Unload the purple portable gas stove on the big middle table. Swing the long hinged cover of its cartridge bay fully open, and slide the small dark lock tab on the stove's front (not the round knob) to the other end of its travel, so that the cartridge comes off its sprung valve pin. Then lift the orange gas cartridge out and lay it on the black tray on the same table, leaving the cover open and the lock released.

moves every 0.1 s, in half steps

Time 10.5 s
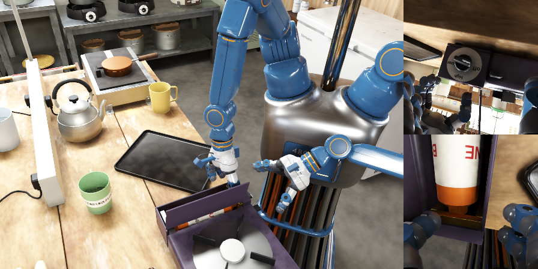C538 R515679423509598481459521589066t500455616i516544617m485544617e524550448 L550681421419557486536528411115t500572616i515429617m485429617e666649404

R499540494496500498500 L531460445e546458494
R500532498 L531460443e546464500
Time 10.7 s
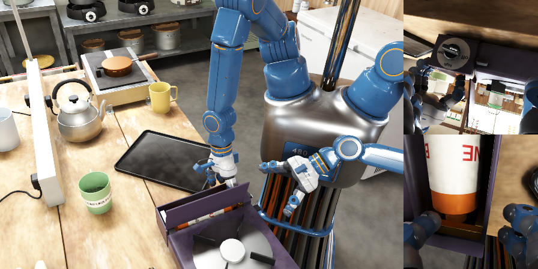C538 R515684423510598480459522588066t500455616i516544617m485544617e520554447 L553676415419557486536528411115t500572616i515429617m485429617e671644403

R500526498 L531462443e542462500
R498522498 L529462443e540448495
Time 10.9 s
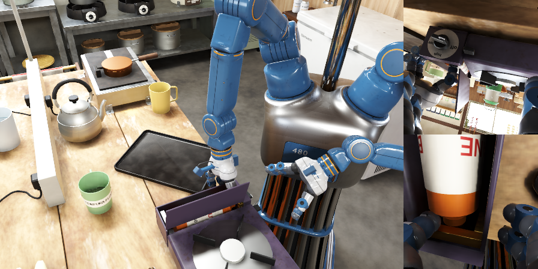C538 R515686422510597480458523588066t500455616i516544617m485544617e519557445 L557672409419557486535528411115t500572616i515429617m485429617e676640403

R496520498 L529462441
R494516499 L529460441
